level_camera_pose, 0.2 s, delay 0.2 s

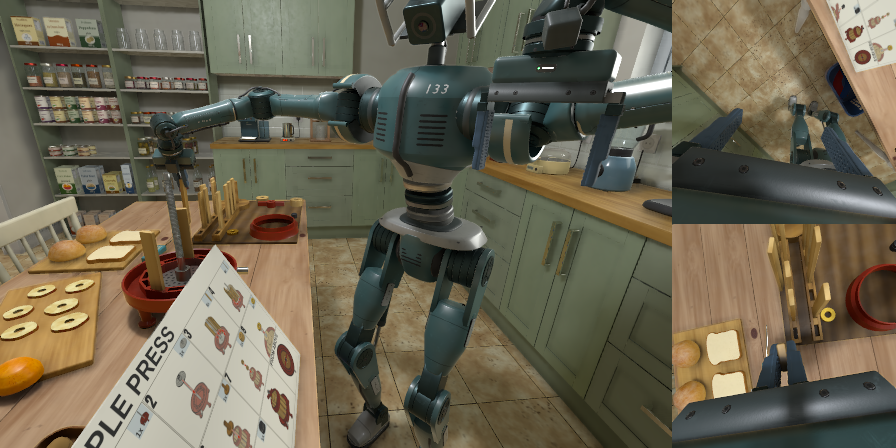R -504 264 1054, -7 89 45, 99 1 14, 10. L 236 70 393, 0 100 0, -72 0 70, 110. Base. Camera 490, 1 35 93, 100 -2 0
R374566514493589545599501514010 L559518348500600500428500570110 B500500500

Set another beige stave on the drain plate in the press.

R378554484485589544595501531000
